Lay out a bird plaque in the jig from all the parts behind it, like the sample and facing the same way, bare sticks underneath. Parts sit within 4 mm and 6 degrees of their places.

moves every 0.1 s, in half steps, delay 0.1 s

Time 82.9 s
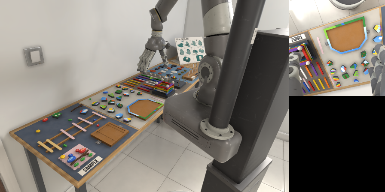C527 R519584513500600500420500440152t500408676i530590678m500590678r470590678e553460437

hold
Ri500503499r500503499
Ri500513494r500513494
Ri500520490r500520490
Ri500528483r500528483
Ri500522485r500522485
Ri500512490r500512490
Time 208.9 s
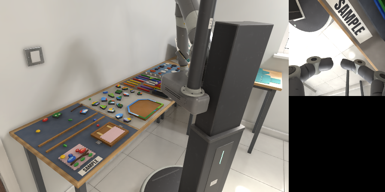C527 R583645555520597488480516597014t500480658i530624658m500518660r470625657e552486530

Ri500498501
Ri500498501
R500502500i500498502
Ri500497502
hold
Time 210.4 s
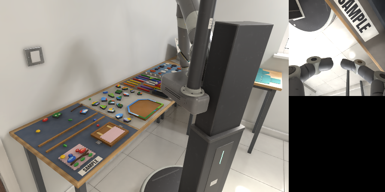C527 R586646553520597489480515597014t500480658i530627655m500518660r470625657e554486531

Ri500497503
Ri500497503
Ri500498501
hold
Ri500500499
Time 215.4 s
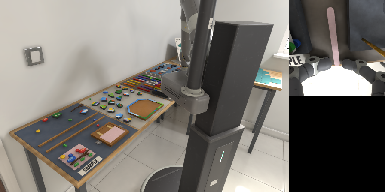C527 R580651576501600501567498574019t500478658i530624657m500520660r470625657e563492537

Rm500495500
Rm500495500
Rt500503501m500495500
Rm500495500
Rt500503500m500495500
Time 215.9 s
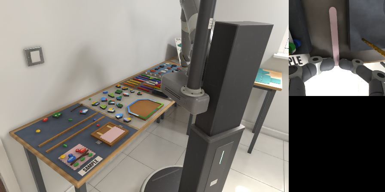C527 R580651576501600501567498574006t500484658i530624657m500513660r470625657e563492537

Rt500499500m500499500
R500502500t500500499i500497502m500498498r500497502
R500498500i500495504r500495504
R500494500t500501500i500495504m500497499r500494505
R500488500r500495504
R500484500t500502499i500497503r500496503
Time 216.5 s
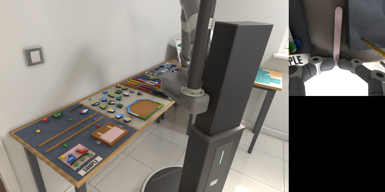C527 R580650576501600501567498574005t500483658i530620660m500512660r470620660e562492537

hold
R500496500i500497503m500498499r500498502
hold
hold
R500478500
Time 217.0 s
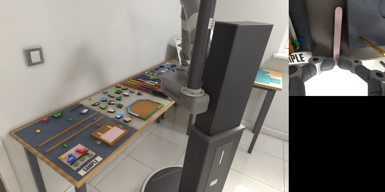C527 R580648576501600501567498574005t500484658i530617664m500511661r470616664e562490535

R498450500500498500500
R491424491498490500500
R481408481498480500500
R458412464500474500500
R434428442498470500500
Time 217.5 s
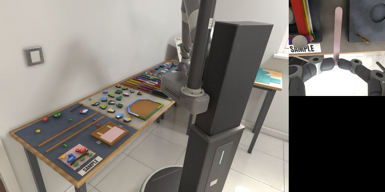C527 R578633574501600501561498579005t500484658i530616664m500511661r470615665e560479525

R418450428498468500500
R409470424498468498500
R406484420498470498500
R406492420498470500500
R406498420498468500500
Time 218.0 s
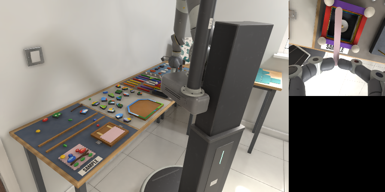C527 R555620555501600502535498594005t500484658i530616664m500511661r470615665e552465504

R408500420498468500500
R408500418498470500500
R410500417498470500500
R411500415498468502500
R413500413498468502500
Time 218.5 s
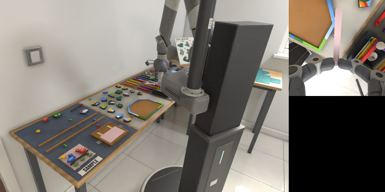C527 R529620532501600502506498600005t500484658i530616664m500511661r470615665e544462490

R415500412500470500500
R417500410500470500500
R418500408498470502500
R420498407498468502500
R422498407498468500500
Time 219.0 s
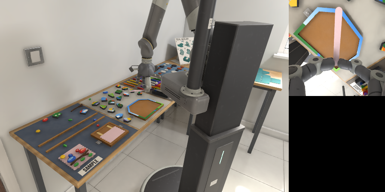C527 R506620506501600502475498597005t500484658i530616664m500511661r470615665e536461477

R424500405498470500500
R426502403498470500500
R428504402498468500500
R430510402498468500500
R430520402498470502500
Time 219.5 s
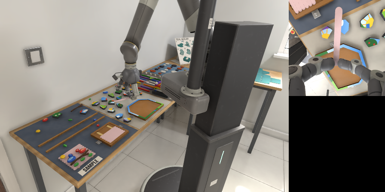C527 R485620479501600502447499585005t500484658i530616664m500511661r470615665e528463465

R432536408498470502500
R438552415500470500500
R450574431500470500500
R464588451498472502500
R482580475498478502500
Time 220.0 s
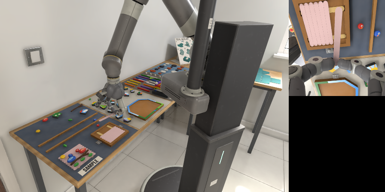C527 R467633454501600502424499565005t500484658i530616664m500511661r470615665e510475454

R492560491498484502500
R500532500498490502500
hold
R500500502
hold
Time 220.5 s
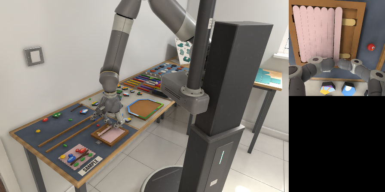C527 R464646451500600501416499554005t500484658i530616664m500511661r470615665e500485453

hold
R500504502500502500500t500501500i500501499r500501499
R500506502
R500508502r500502498
R500508500i500501499m500499499
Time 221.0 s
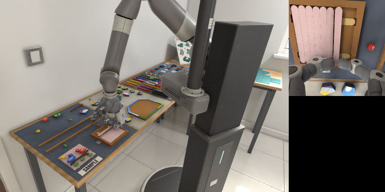C527 R464647451500600501417499555005t500483658i530616664m500511661r470616664e499485453

Rt500501500i500500501r500500501
R500500500t500499500m500501500r500499501
Rt500497500m500502500
Rt500496500m500504500
Rt500495500m500505500
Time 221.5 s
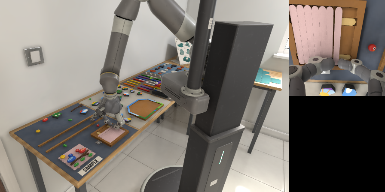C527 R464648451500600501417499555006t500483658i530616664m500512660r470616664e499486453

hold
Rt500497500
Rt500497500
R491496493500500502500t500499500
R475492486503500504500t500501500i500502499m500501500r500502498
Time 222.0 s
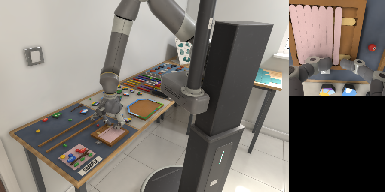C527 R464648451500600501417499555015t500478658i530616664m500517660r470616664e499486453

R455494473503500508500t500502500i500505496r500505496
R446500464503500508500t500502500i500506495r500507495
R464504475503500506500t500502500i500505495r500506495
R489508494i500504496r500504497
R502504500r500502498
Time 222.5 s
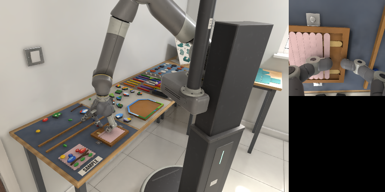C527 R454648444495600504417494555015t500479658i530622660m500518661r470622659e498488445

R506502497
R507502495
R507500495r500501499
R508500497t500499501
R508500497
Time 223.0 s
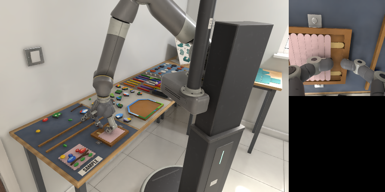C527 R455648444494600504417493555013t500481657i530624657m500518660r470624658e498488444

R506496497
R502492500
R500486502
R500482500
R500488500
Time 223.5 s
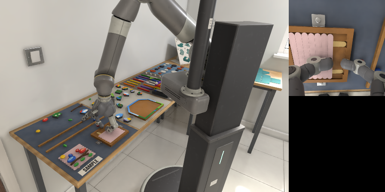C527 R456646443494600504417493555014t500480658i530624657m500518660r470624657e499487444

hold
hold
R503476504498498500500i500501500
R506452511498494500500
R518436536498492498500
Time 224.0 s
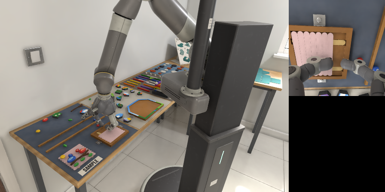C527 R456643443494600503417493555014t500480658i530624657m500518660r470624657e502484446

R530432560495490497500
R541442580495488497500
R550458597495488497500
R553476603495488497500
R554486607495488497500
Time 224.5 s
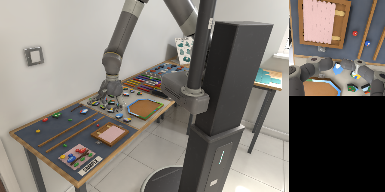C527 R465627461495600500411496546014t500480658i530625657m500518660r470624657e515471463

R556494607495488497500
R556498607495486497500
R554500607495486497500
R554500607497488496500
R556500608497488496500
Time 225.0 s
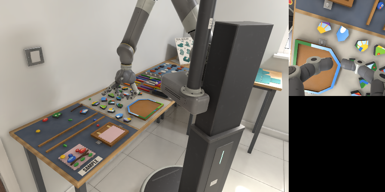C527 R480625491498600494406500534014t500480658i530625657m500518660r470624657e526468486

R554500607497488496500
R554502607497488496500
R554500607497488496500
R554500607497488496500
R554500607497488496500
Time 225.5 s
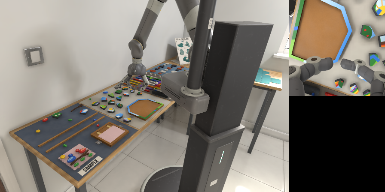C527 R494625518501600491403503523014t500480658i530625657m500518660r470624657e537470503

R554500607497488496500e525518545
R555500605497488496500
R553500605497488496500
R554500607497488496500
R554500607499488496500
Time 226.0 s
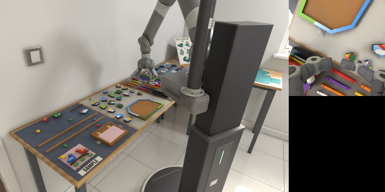C527 R510625551506599488401507510014t500480658i530625657m500518660r470624657e545476517

R554500607499488496500
R553500605499488496500
R554502607497488496500
R554502607497486496500
R553502605499486496500
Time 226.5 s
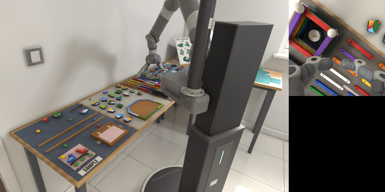C527 R526625581510598486401510498014t500480658i530625657m500518660r470624657e552486530

R553504605499488494500
R553510603499488494500
R548526596499488496500
R542542584501490496500
R529550556502492498500
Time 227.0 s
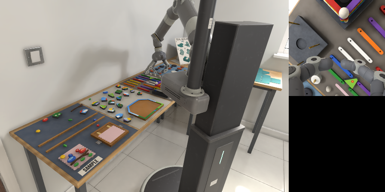C527 R539627607516598485402514486014t500480658i530625657m500518660r470624657e556504543

R512550526502494498500
R503530508502496498500
hold
hold
hold
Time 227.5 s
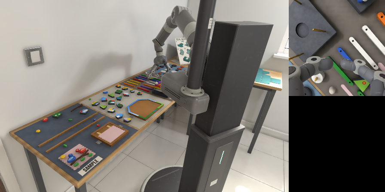C527 R545637618519597486403516480014t500480658i530625657m500518660r470624657e556516549

R498504500
R498510500
R500522498
R500534500
R500530500
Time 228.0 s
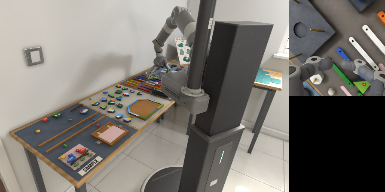C527 R544640617519597486403516480014t500480658i530625657m500518660r470624657e555517549

R500522500
R500514498
R500508500
hold
R500502500
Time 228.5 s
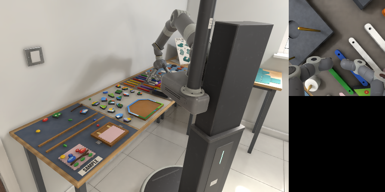C527 R544645617519597486403516480014t500480658i530625657m500518660r470625656e555521550

R500502498
R497500494
R495500493r500499501
R494500491
R494500491
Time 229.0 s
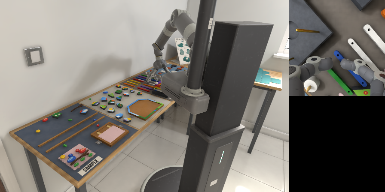C527 R544646617518597486403515480014t500480658i530625657m500518660r470625656e555520550

R494500491
R492502491r500499501
R494500491
R497494494
R500486498r500499501
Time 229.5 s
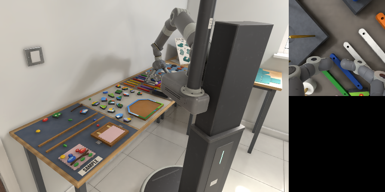C527 R542646614518597486403516480014t500480658i530625657m500518660r470625657e554518549

R500478500
R500474500
R500482500
Rr500501499
hold
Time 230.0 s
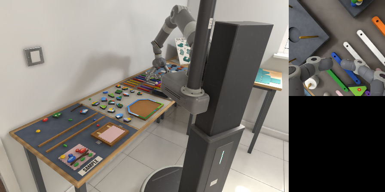C527 R542641614519597486403516480014t500480658i530625657m500518660r470624657e554515548

hold
R498496500500512502500
R492490501503528504500
R485490505503544506500
R476492504505556505500
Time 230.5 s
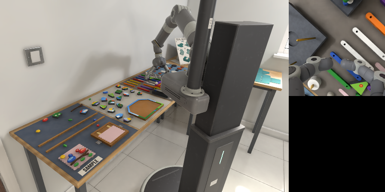C527 R540639614515598485401514495014t500480658i530625657m500518660r470625657e555514548

R472494504505562507500
R468494505507566507500
R470496505509568505500
R468498503509570505500
R468500501509570505500
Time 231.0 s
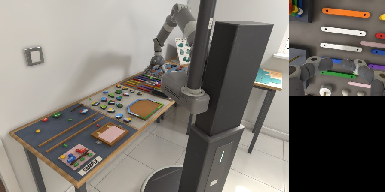C527 R532638615500599487417507555014t500480658i530625657m500518660r470625656e555513547

R466500503509568503500
R466498503510568500500
R466500501510570498500
R466502501510570498500
R466504503510570496500
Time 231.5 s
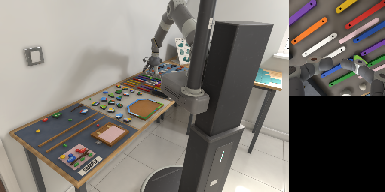C527 R523638616494600497464501593014t500480658i530625657m500518660r470625656e548508544

R468508503509570494500
R466510503509568494500
R470514501507566495500
R476518502505562493500
R484518503503550493500
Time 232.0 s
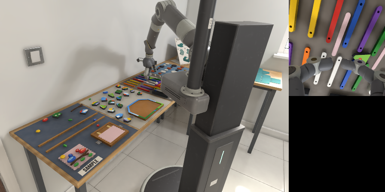C527 R514641617500600507530493595014t500480658i530625657m500518660r470625656e531509538

R492516501503534495500
R498508500504518497500
hold
hold
hold
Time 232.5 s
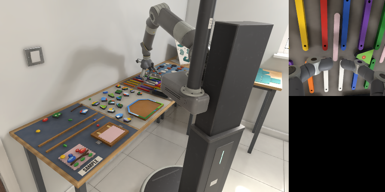C527 R512644618506599509556489582014t500480658i530625657m500518660r470625656e523514535

R502516500t500498500m500502500
R502532502498498500500
R502532500
R502522500
R500512500
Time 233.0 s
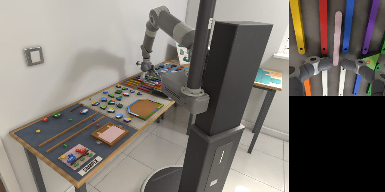C527 R513650618506600508555490583018t500479658i530625657m500519660r470625656e524518537

R500508500
R502506500
Rt500504500m500495499
Rt500505500
Rm500495500
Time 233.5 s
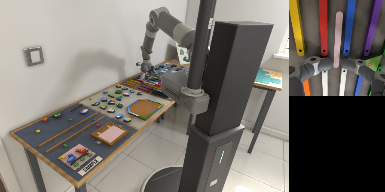C527 R512651618506600508555490583014t500480657i530625657m500518660r470625656e524519538

Rt500504500m500495500
Rt500503501m500495500
Rm500495500
Rt500498501m500499500
Rt500499499i500497502m500498498r500497503
Ri500496503r500494505
